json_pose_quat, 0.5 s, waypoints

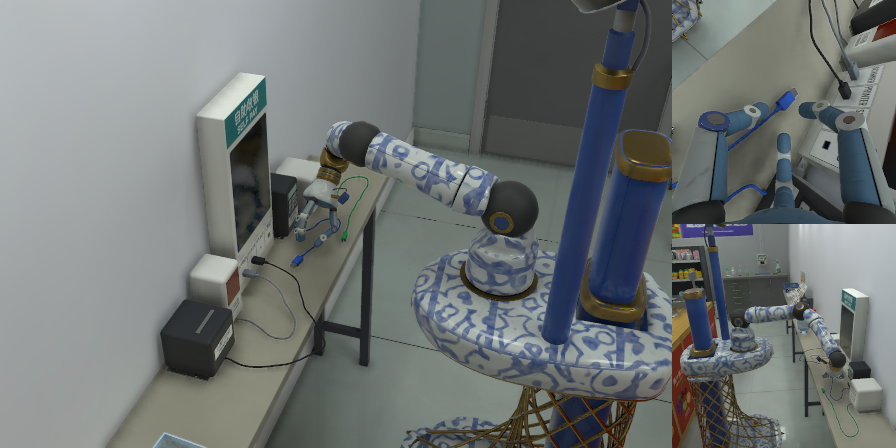R 534 -184 828, 16 69 -71, 93 14 35, 40, tips 0 -28 147, 24 14 147, -24 14 146. Base. Camera 64 1328 1977, 21 -79 -57, -97 -26 0
{"arm": {"position": [0.534, -0.184, 0.828], "rotation": [0.153, -0.554, -0.740, -0.349], "gripper": 0.040, "thumb": [0.000, -0.028, 0.147], "index": [0.024, 0.014, 0.147], "middle": [-0.024, 0.014, 0.146]}, "base": [0.000, 0.000, 0.000]}

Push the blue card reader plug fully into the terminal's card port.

{"arm": {"position": [0.538, -0.165, 0.824], "rotation": [0.153, -0.555, -0.739, -0.350], "gripper": 0.031, "thumb": [0.000, -0.023, 0.147], "index": [0.020, 0.012, 0.147], "middle": [-0.020, 0.012, 0.146]}}
